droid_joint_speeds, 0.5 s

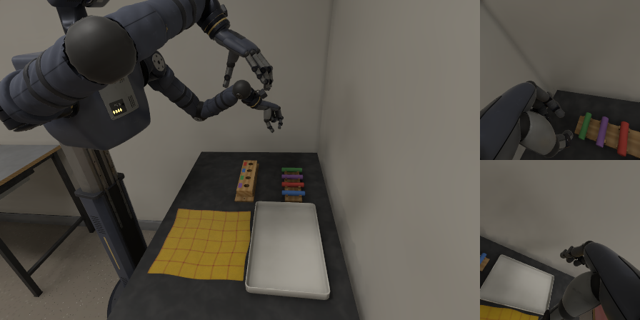R joints 108 10 -79 96 -108 99 -97, 506 54 524, 0 0 -100, 100 0 0, 96, tips 15 -12 123, 21 106 124, 4 106 125, -13 107 122, -28 104 102. L joints 12 40 -6 119 8 -95 72, 518 387 258, 24 -7 -97, -59 -80 -9, 13, tips 16 -26 124, 16 -65 124, 6 -43 73, -10 -40 65, -22 -39 59. Torso joints 823. Camera 714 -588 685, -31 81 -50, 95 32 -7

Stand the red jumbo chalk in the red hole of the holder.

[0.00, 0.00, 0.00, 0.00, 0.00, 0.00, 0.00, 0.00, 0.000, 0.000, 0.000, 0.000, 0.000, 0.000, 0.000, 0.000, 0.000, 0.000, 0.000, 0.000, 0.000, 0.000, 0.000, 0.18, -0.66, -0.27, -0.74, -0.87, 0.00, 0.95, 0.78, 0.000, 0.000, 0.000, 0.000, 0.000, 0.000, 0.000, 0.000, 0.000, 0.000, 0.000, 0.000, 0.000, 0.000, 0.000, 0.001]
